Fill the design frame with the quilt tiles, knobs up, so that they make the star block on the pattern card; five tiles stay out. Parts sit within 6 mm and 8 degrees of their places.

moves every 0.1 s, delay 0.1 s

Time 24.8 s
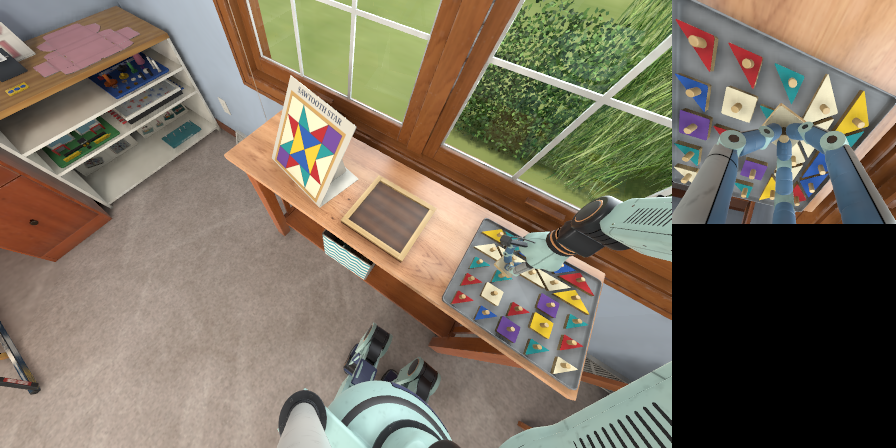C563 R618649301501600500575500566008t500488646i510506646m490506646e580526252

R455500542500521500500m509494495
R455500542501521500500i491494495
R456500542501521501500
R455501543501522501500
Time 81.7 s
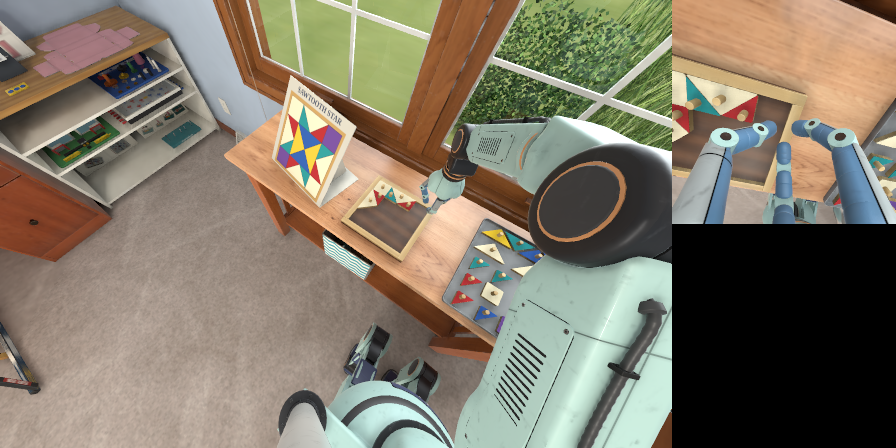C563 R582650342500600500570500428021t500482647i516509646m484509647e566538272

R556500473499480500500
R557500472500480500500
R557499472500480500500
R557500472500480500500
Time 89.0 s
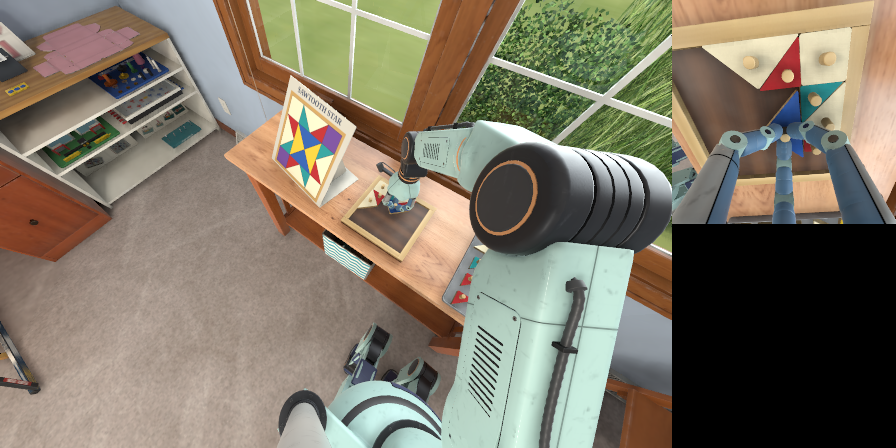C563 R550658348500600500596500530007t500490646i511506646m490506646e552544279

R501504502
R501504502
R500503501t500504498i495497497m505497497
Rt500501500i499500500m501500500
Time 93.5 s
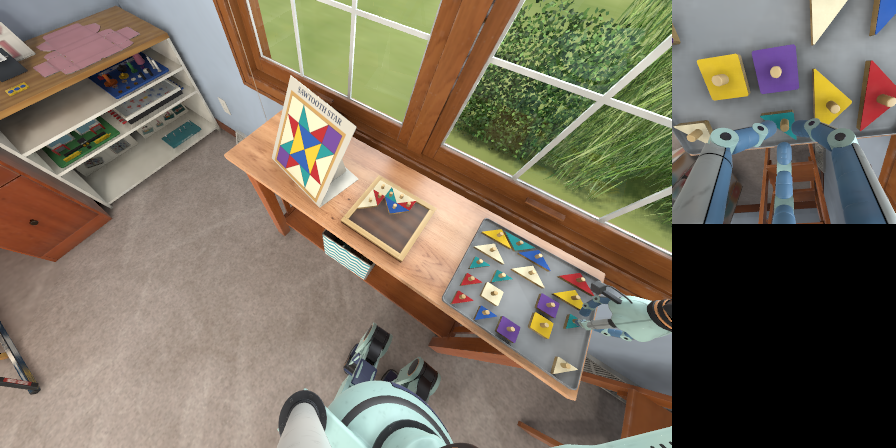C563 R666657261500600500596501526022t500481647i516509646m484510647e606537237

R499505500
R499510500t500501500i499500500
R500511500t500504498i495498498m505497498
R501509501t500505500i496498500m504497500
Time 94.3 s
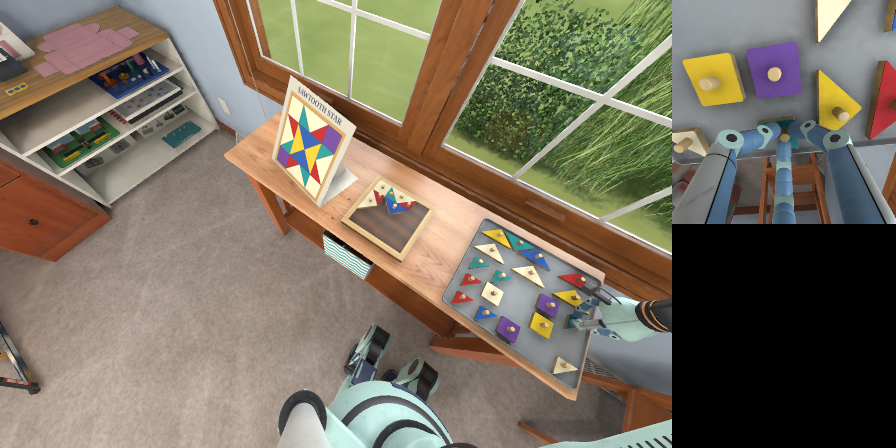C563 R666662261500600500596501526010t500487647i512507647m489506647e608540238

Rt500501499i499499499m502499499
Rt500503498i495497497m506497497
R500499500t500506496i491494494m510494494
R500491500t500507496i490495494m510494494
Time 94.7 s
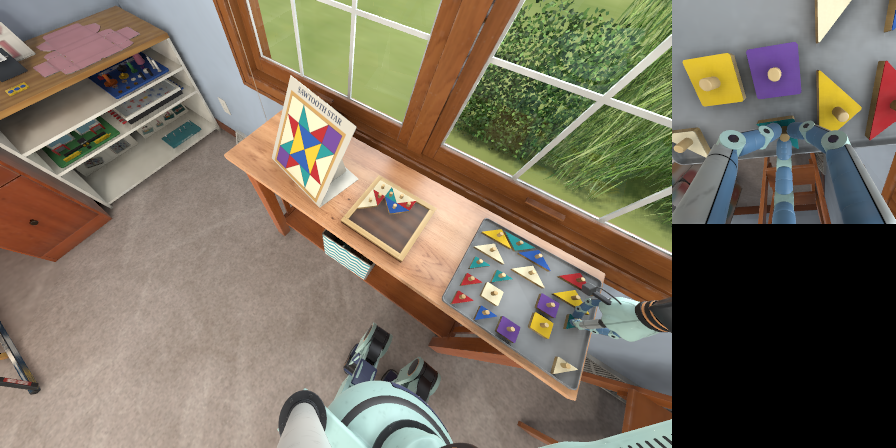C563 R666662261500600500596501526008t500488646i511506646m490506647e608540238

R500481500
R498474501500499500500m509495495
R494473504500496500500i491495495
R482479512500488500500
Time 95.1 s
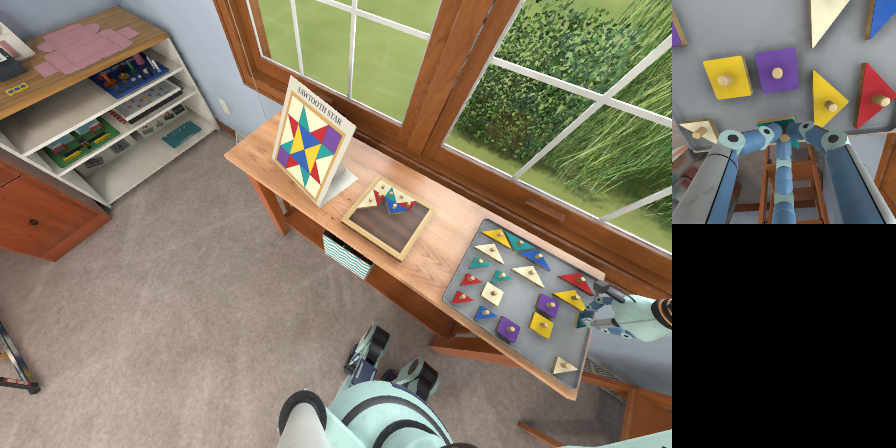C563 R665652262500600500596500529007t500489646i511506646m490505646e604534237

R469487520500480500500
R458494527500472500500
R451498531500467501500
R447500534500465501500
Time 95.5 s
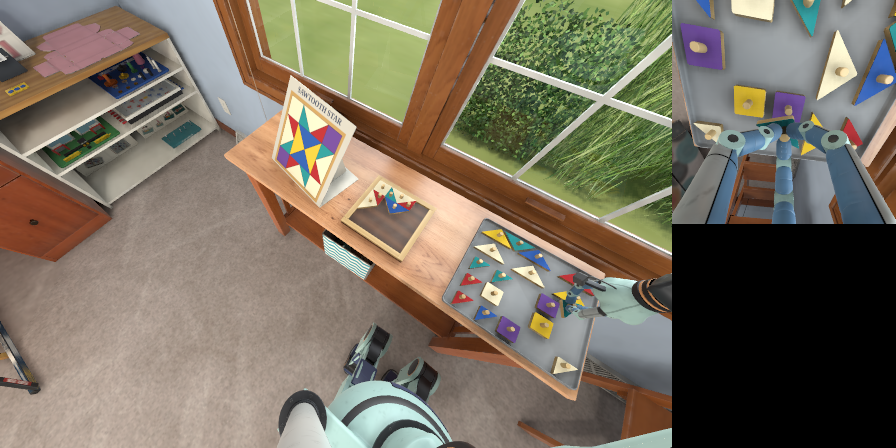C563 R648648273500600500577500564007t500489646i511506646m490505646e593527240

R446500534500465501500
R445500534500465501500
R446500534500465501500
R447500533500465501500
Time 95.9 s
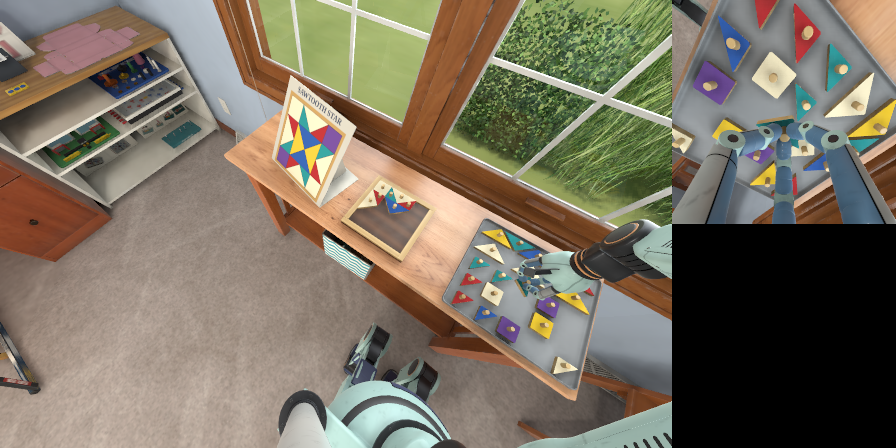C563 R623648287500600499533500594007t500489646i511506646m490505646e582522246

R447500533500465501500
R446500534500465501500
R446500534500465501500
R446500534501464501500
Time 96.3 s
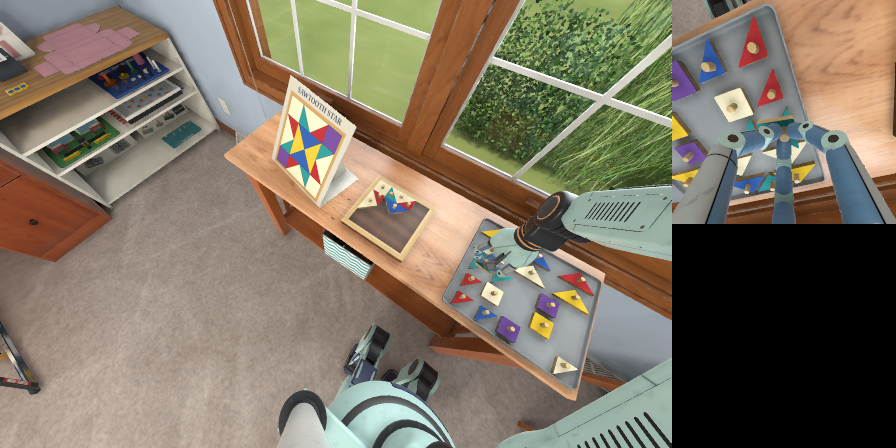C563 R600648302501600499480501598007t500489646i511506646m490505646e572521251

R446500534501465502500
R447500534500465501500
R446500534500465501500
R447500534500465501500
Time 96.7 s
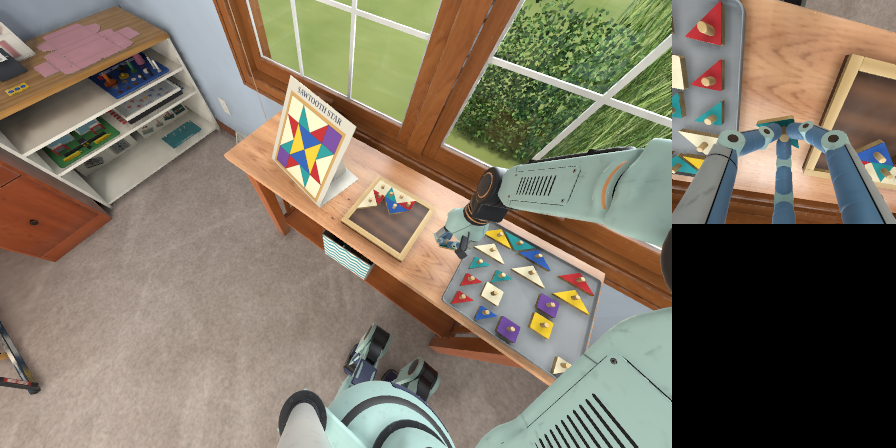C563 R575648316501600499432501573007t500489646i511506646m490505646e563523258

R446501534501465501500
R446501534501465501500
R446500534500465501500
R448500533500466501500
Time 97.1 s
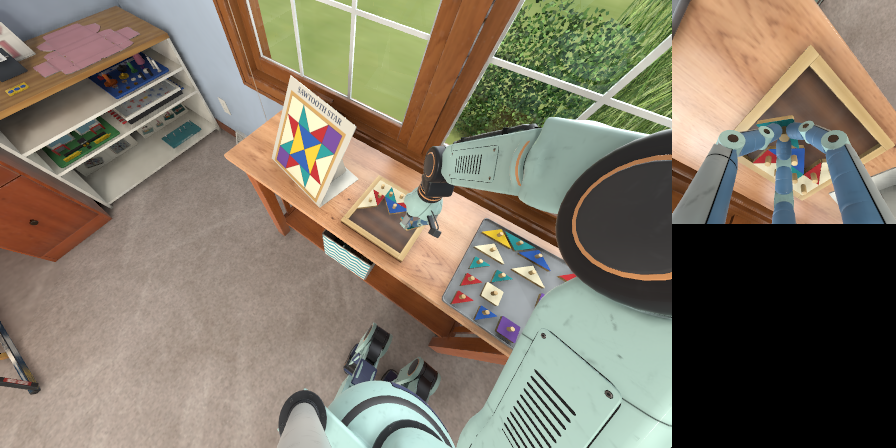C563 R551648331500600499404501528007t500489646i511506646m490505646e553528267

R449501532500466501500
R454505528501470501500
R462509523501476501500
R475512516501483501500
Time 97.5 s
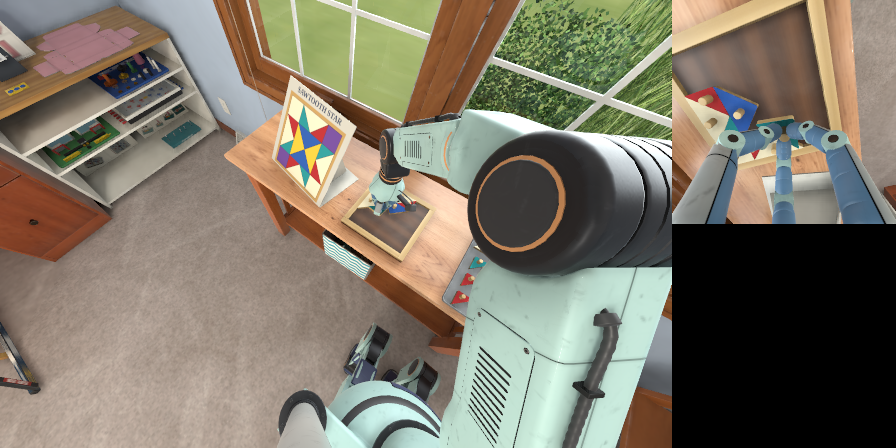C563 R531650343500600499402500483007t500489646i511506646m490505646e544536275

R486514509500490501500
R494512503500496500500i491496495m509494494
R499508501
R500504500
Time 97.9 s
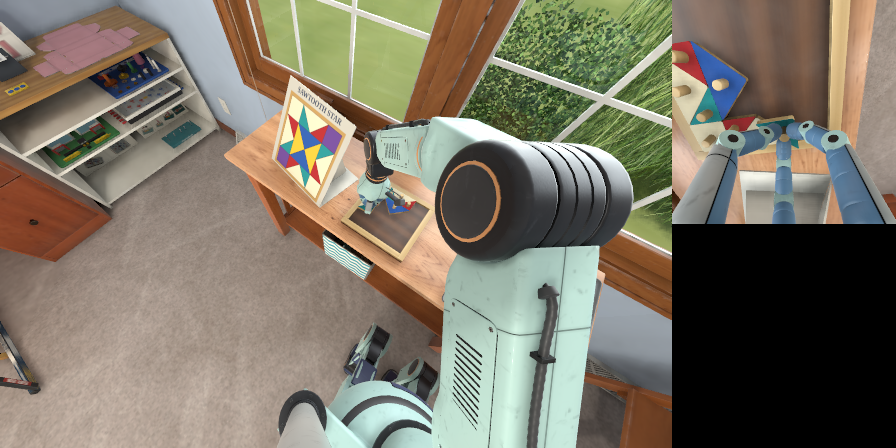C563 R527655346500600499404500473007t500489646i511506646m490505646e541541278

hold
hold
hold
R501501500500501500500
R501503501500504500500
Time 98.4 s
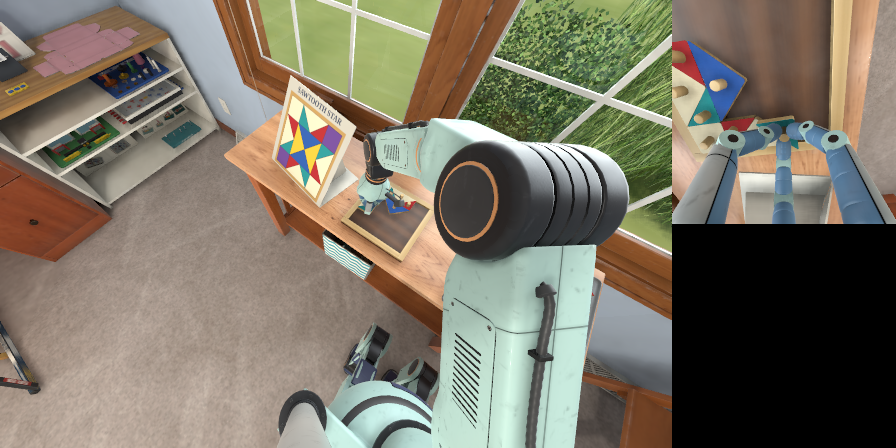C563 R527655346500600500403500474007t500489646i511506646m490505646e541541278

R501504501500504500500
R500505501
R500505501
R500505501
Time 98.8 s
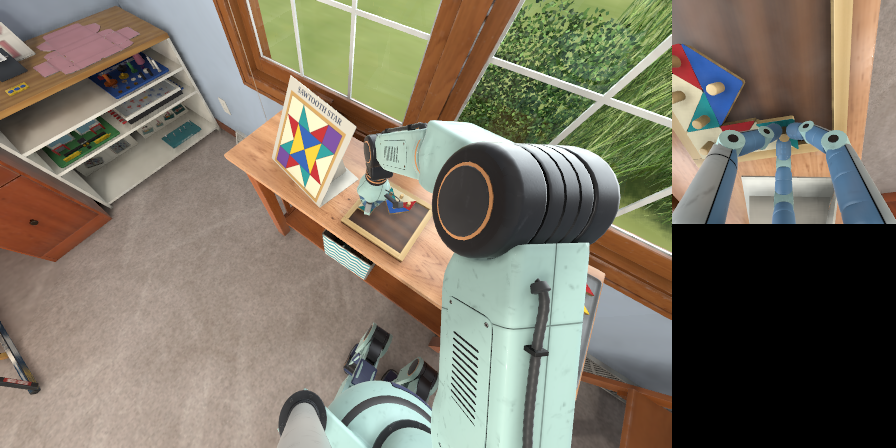C563 R527657346500600500403500477007t500489646i511506646m490505646e541542279

R500505500
R500504500
R500503500t500503499i495498498m505497498
Rt500499500i499500500m501500500
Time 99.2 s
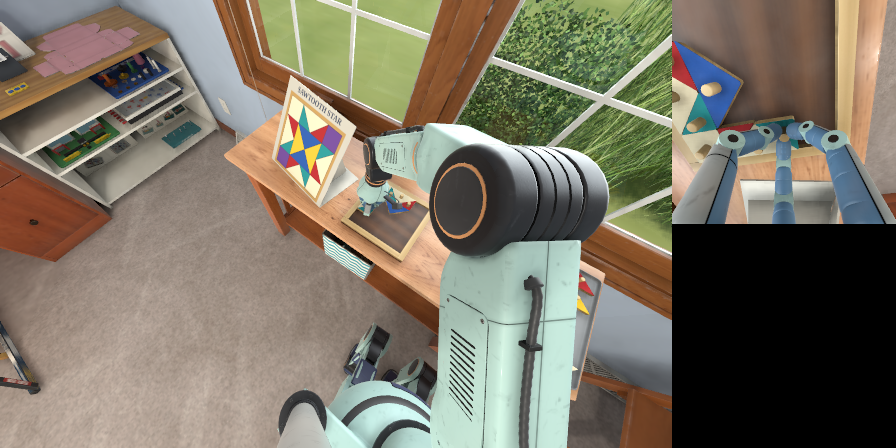C563 R527659346500600499403500477008t500488646i511506646m490505646e541544280

R500501500t500498500i502501500m498501500
Rt500496500i503502500m496502500
Rt500496500i503502500
Rm497502500
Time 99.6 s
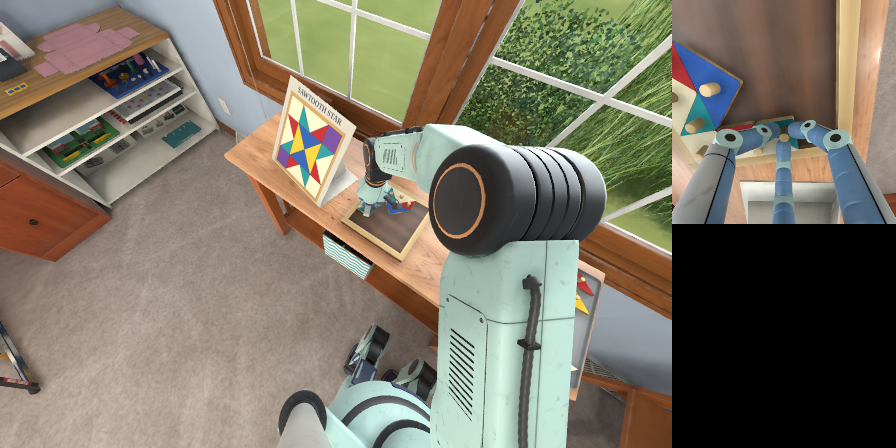C563 R527659346500600499403500477015t500484646i514507646m487507646e541544280

Rt500498500i502501500m498502500
Ri501501500m498502500
Rt500499500i501501500
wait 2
R500493500
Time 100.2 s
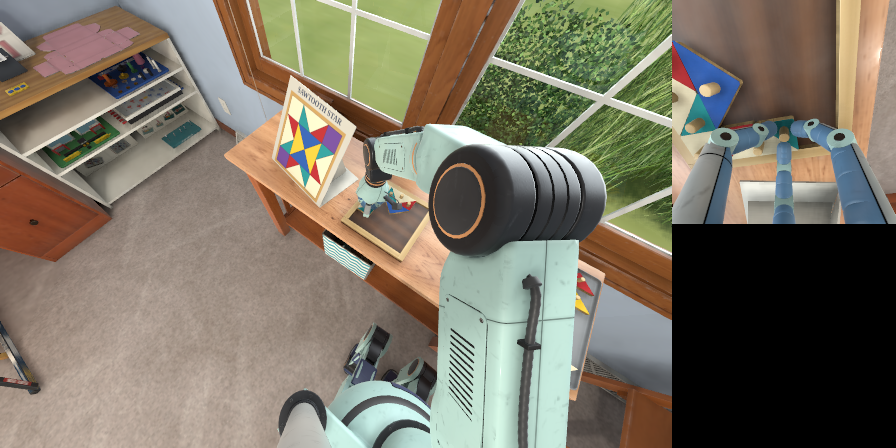C563 R527659346500600499403500477020t500482646i516509646m484509646e541544280

R500485500
R503481500
R508482499
R521486496500501500500
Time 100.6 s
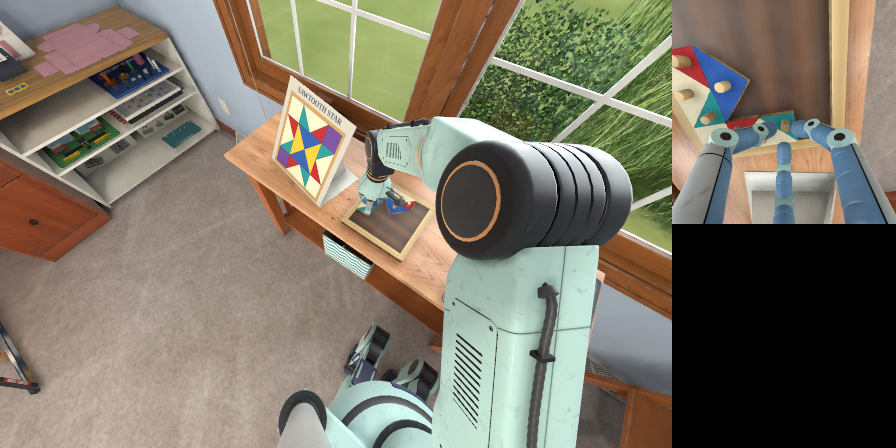C563 R529652346500600500403500477021t500482646i516509646m484509646e542540277

R536491492
R549495490500501500500
R558498488500502500500
R563500487500502500500
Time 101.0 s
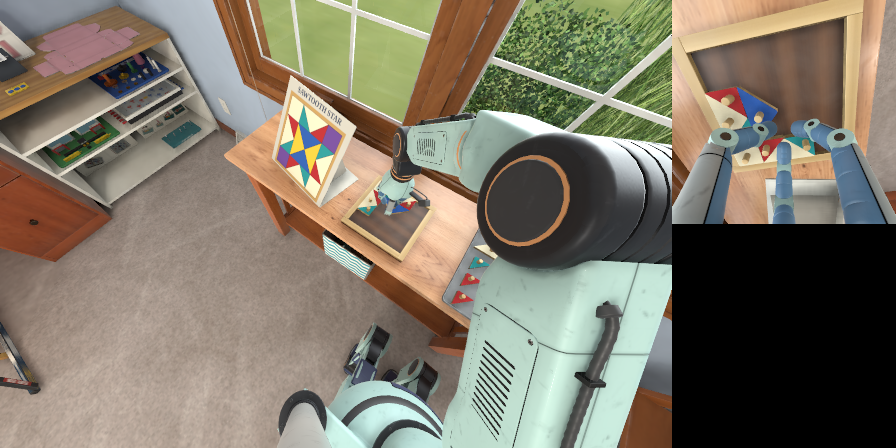C563 R549650342500600500402500480021t500482646i516509646m484509646e552535273

R564500487500502500500
R564500486499502500500
R563500487499502500500
R563500487500502499500
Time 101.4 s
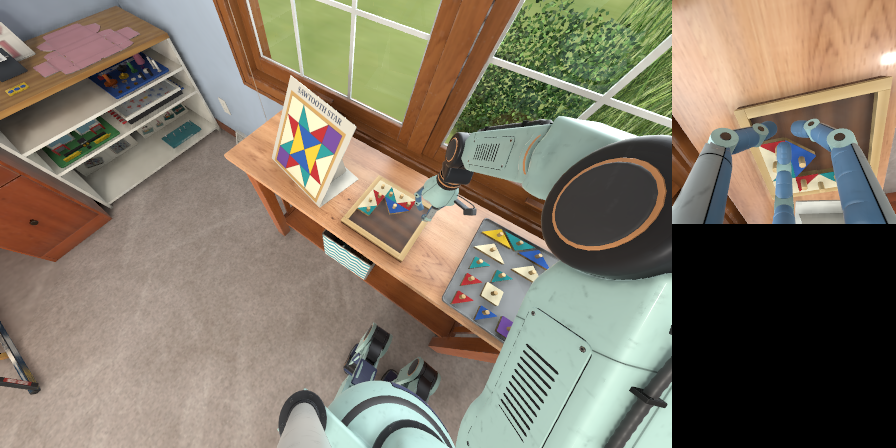C563 R578650337499600500402499482021t500482646i516509646m484509646e565535269

R563500487500502499500
R563500487500502499500
R563500487500502499500
R563501487
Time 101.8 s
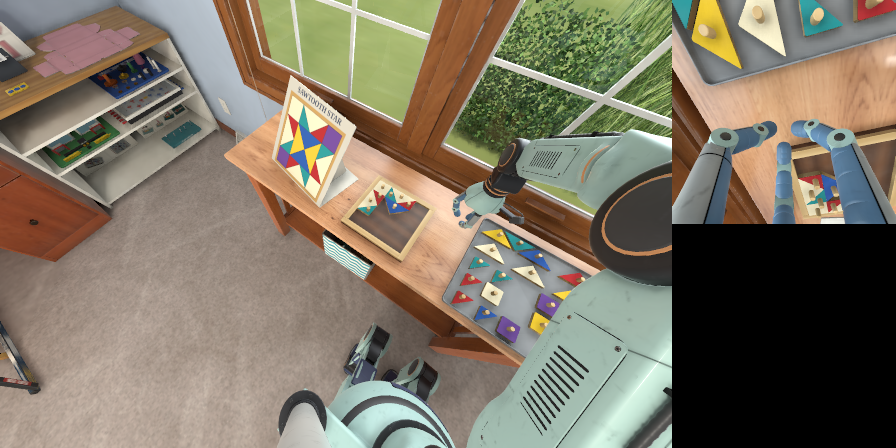C563 R606650331499600500401499485021t500482646i516509646m484509646e577538267

R560501487500502499500
R553505488
R544508491500501500500
R530512494
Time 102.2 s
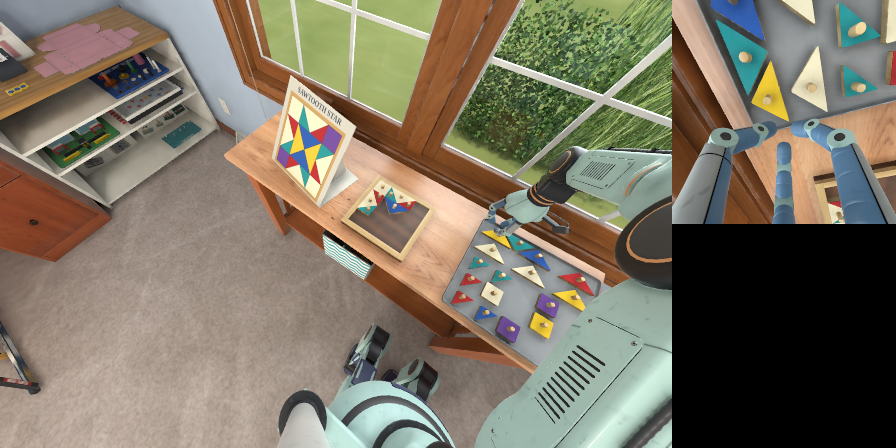C563 R629651327499600500401499487021t500482646i516509646m484509646e588545265

R517513496500501499500
R507511498
R502508500
hold
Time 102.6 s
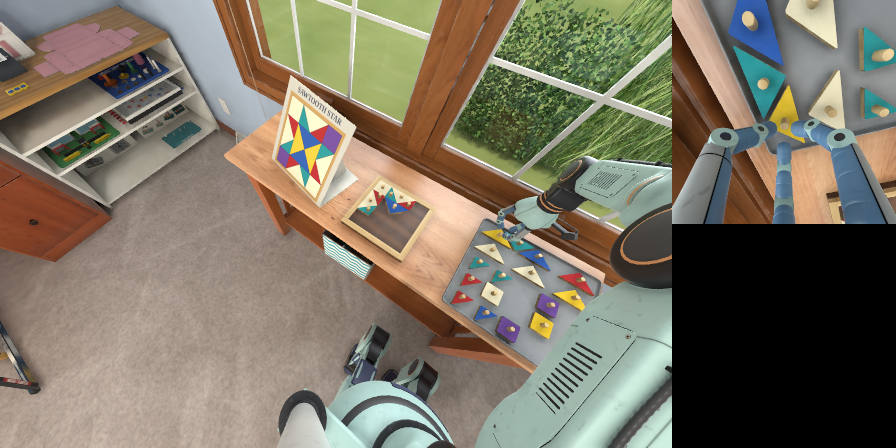C563 R634656326500600500401500488021t500482646i516509646m484509646e591549266

R499502500
hold
hold
hold
R500505500
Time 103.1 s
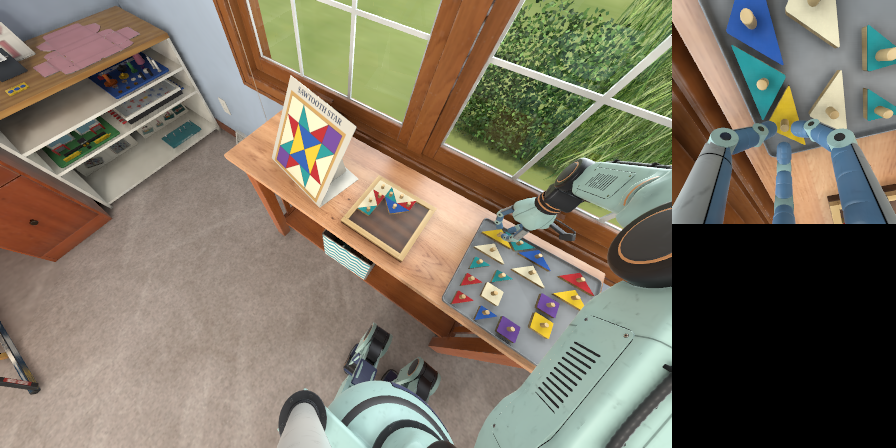C563 R634657326500600500401500488021t500482646i516509646m484509646e590549266

R499510500
R499511500t500503499i496498498m504497498
R500509500t500504500i496498500m504498500
R500506500
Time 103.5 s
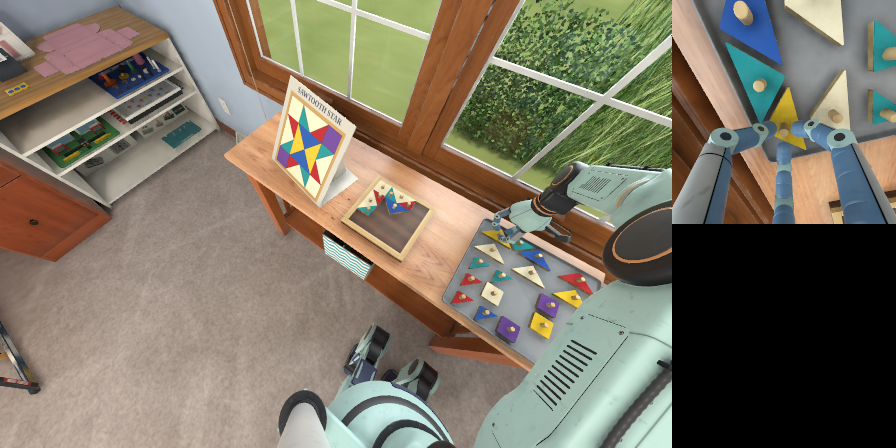C563 R633661325500600500401500488017t500484646i514508646m486508646e591551267

R500503500t500503501i498499501m502499501
Rt500504500i497498500m504498500
Rt500504500i496498500m504497500
Rt500501500i498499500m504497500
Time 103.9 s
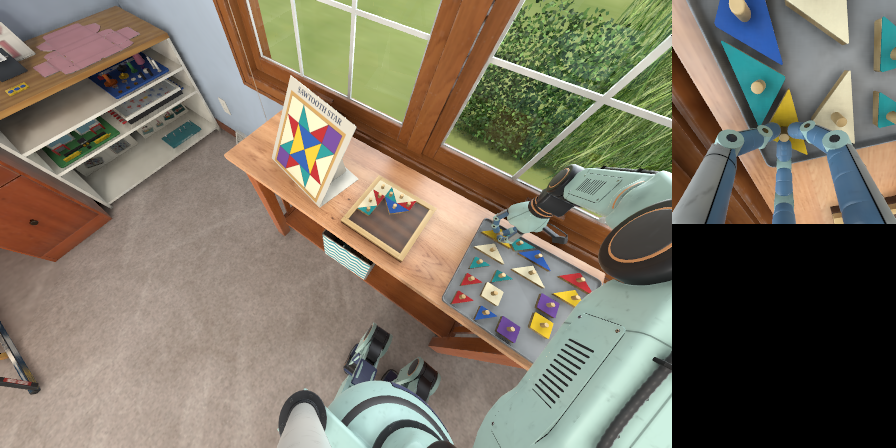C563 R634662326500600500401500488010t500487647i511507647m489507647e591551267

Rt500503499i496498498m504498498
R500499500t500506497i492495495m508496495
R500491500t500507496
R500481500t500505497i494496496m506497496
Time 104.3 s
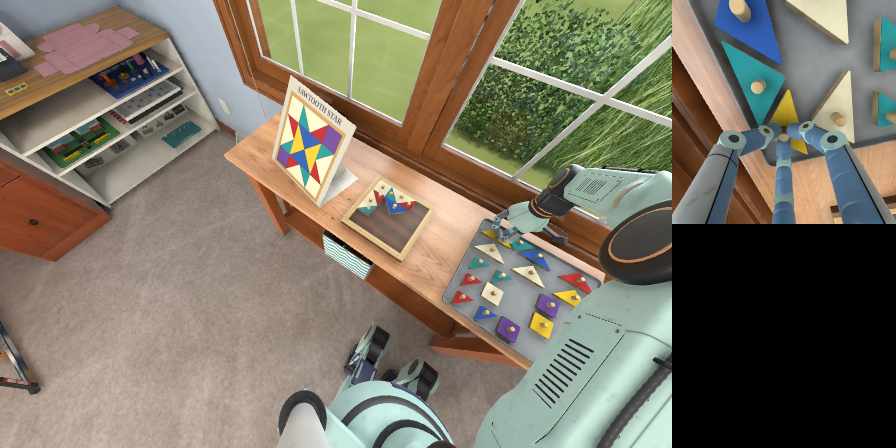C563 R633661325500600500401500488008t500488647i510506646m490506647e591550267

R497474500500501500500
R492474502500504500500m506496496
R479479506500511500500
R464487509500518500500i493496497
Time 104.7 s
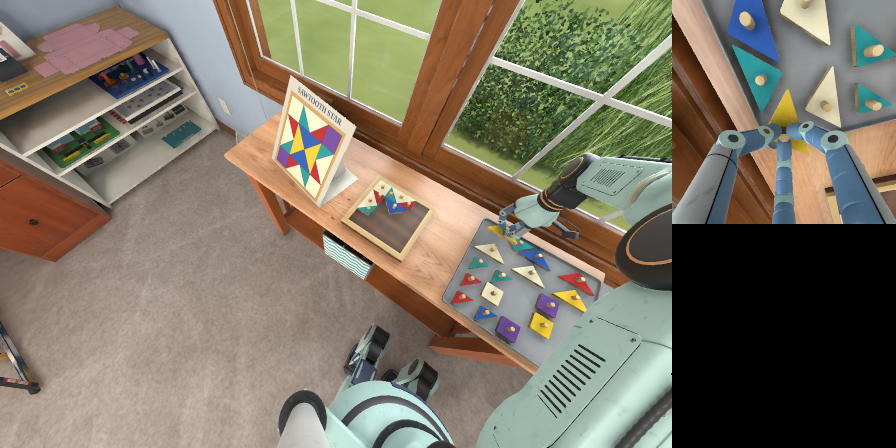C563 R631651326500600500400500493008t500488646i511506646m490506646e587543265

R450494512500524500500t500506497i493496496m507496496
R441498514500528500500t500507497i492495496m508495496
R436499515500530500500i491495495m508495495
R436500515500531500500
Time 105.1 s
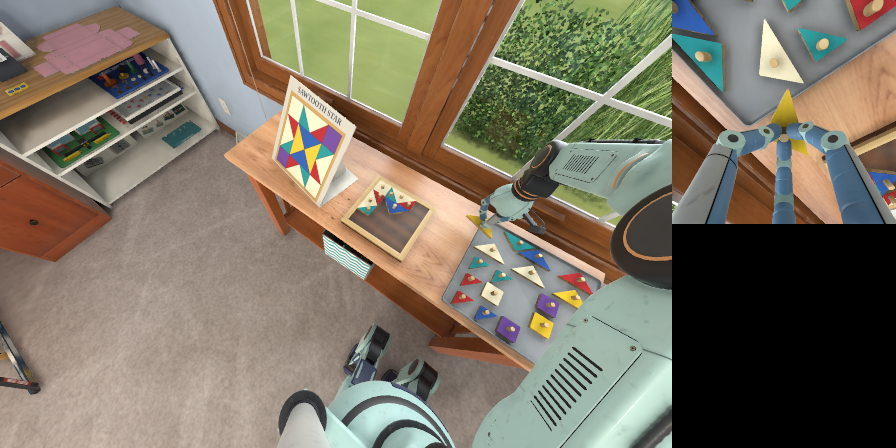C563 R608648331501600500405500531008t500488646i510506646m490506646e575537266

R435500515500532501500
R435500515500531501500
R436500515500531500500
R436500515500531500500
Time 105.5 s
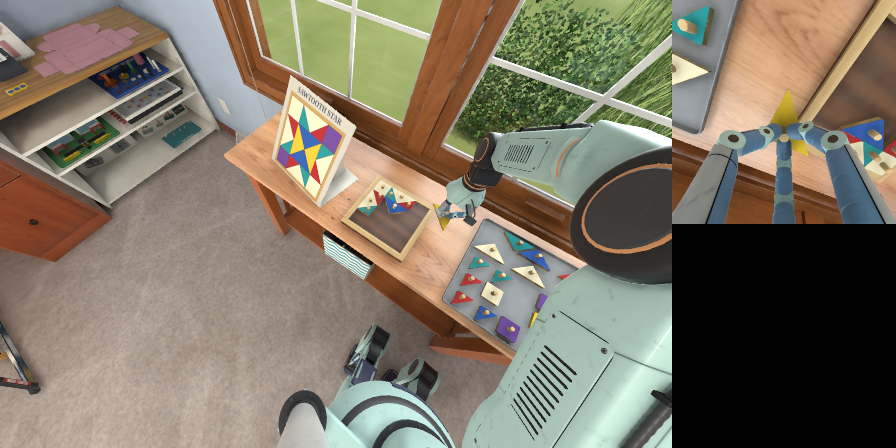C563 R579648337500600500429500571008t500488646i510506646m490506646e563534270

R437500515500531501500
R438501515501531501500
R445505513501527500500
R455509510500522500500
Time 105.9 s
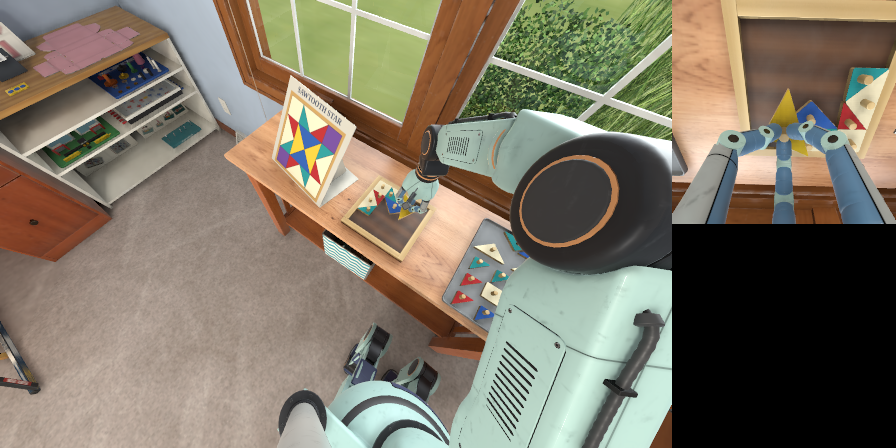C563 R551648344501600500468500595008t500488646i510506646m490506646e551536274

R470512507500515501500
R483513504501509501500
R492512502
R498508501
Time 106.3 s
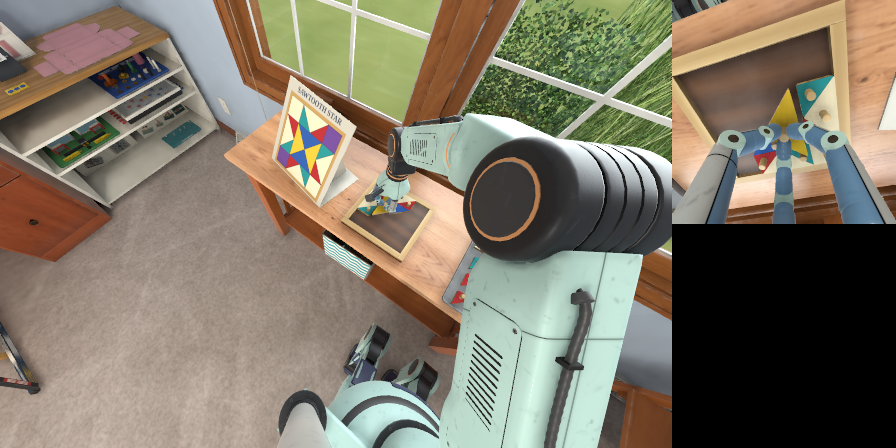C563 R540654346500600500488500599008t500488646i510506646m490506646e547540277

R500504500
hold
hold
hold
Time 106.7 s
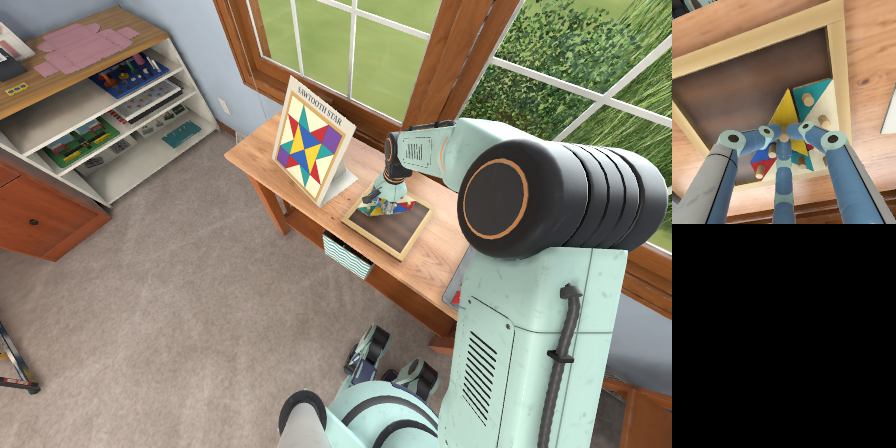C563 R539655346500600500488500599008t500488646i510506646m490506646e547541277

R500501500500501500500
R500503500
R500505499
R500506499
R500505501
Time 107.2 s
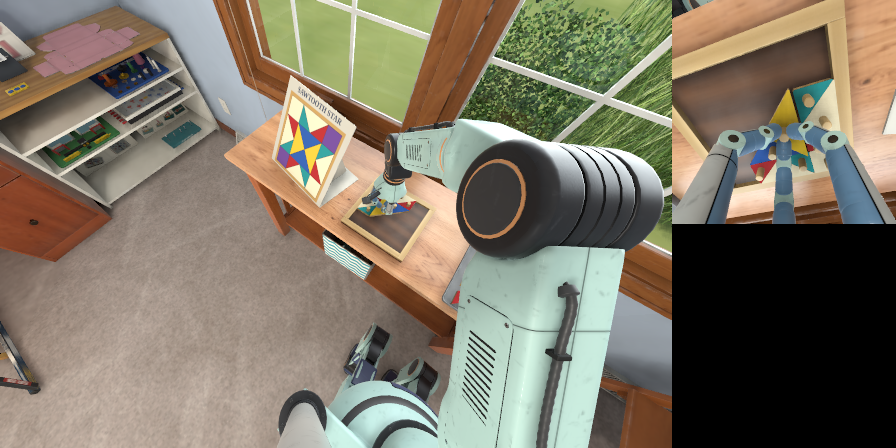C563 R539657346500600500489500599008t500488646i510506646m490506646e547541278

R501504503
R501504504
R500503504
R500503502t500504498i495496497m505497498
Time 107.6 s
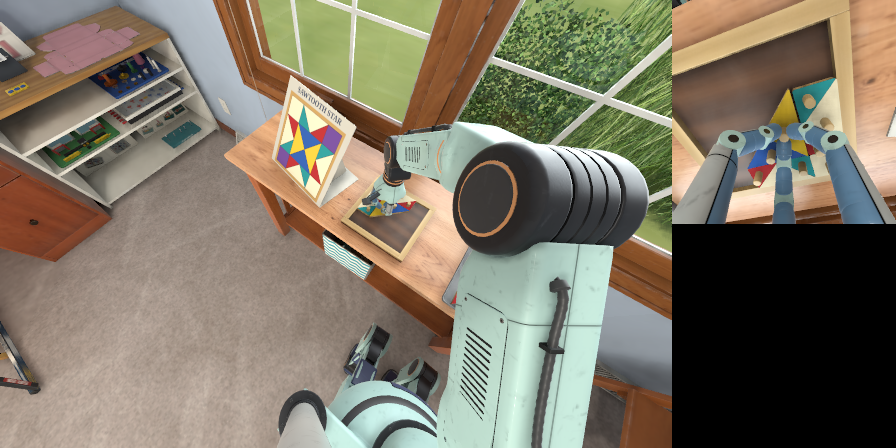C563 R540659347500600500489500599008t500488646i510506646m490506646e547543279

Rt500501500i499499500m501500500
R500501500t500498500i502501500m499501500
Rt500496500i503502500m497502500
Rt500495500i504502500m496502500
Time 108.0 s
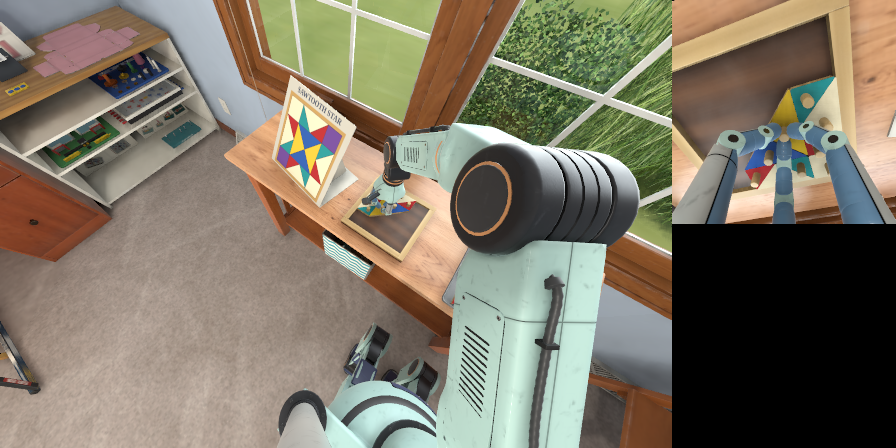C563 R540659348500600500489500599011t500487647i512507646m489507646e547544280

Ri503502500m497502500
Rm498501500
R500498500t500499500i501501500m498501500
R500491500t500499500i501501500
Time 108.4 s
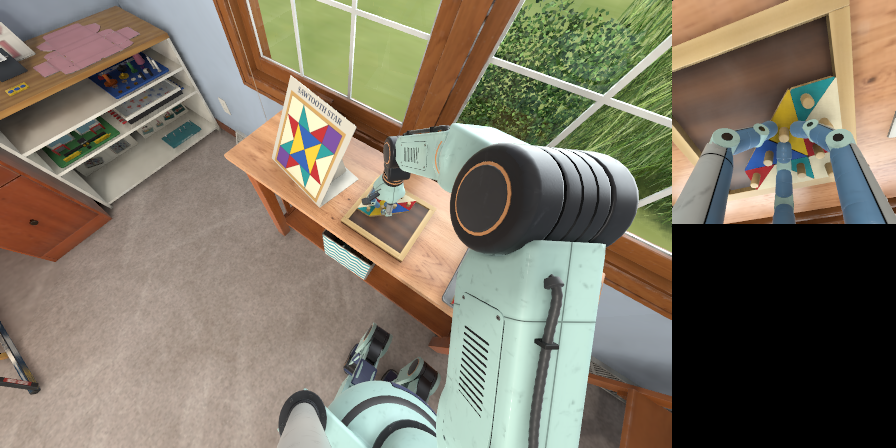C563 R539659348500600500489500599019t500482647i515509646m486508646e547544279

R501484500
R503481498
R510482493
R522487485
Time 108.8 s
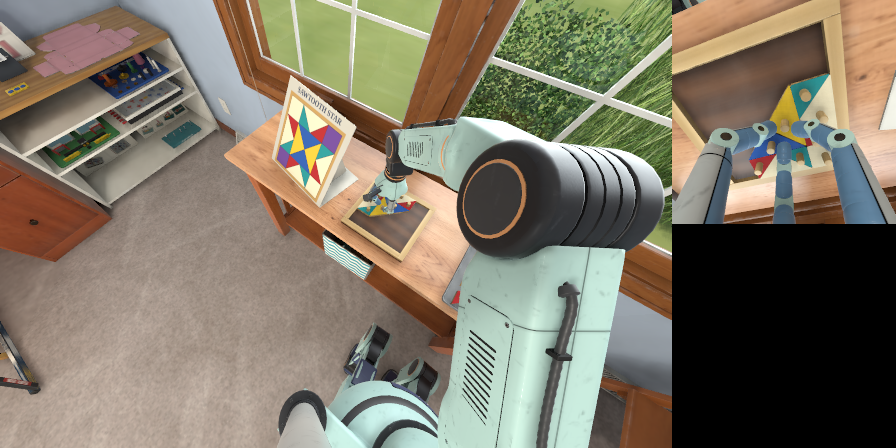C563 R541653347500600500489500599021t500482647i516509646m484509646e548539276

R534491477
R544496470
R550499466
R552500464
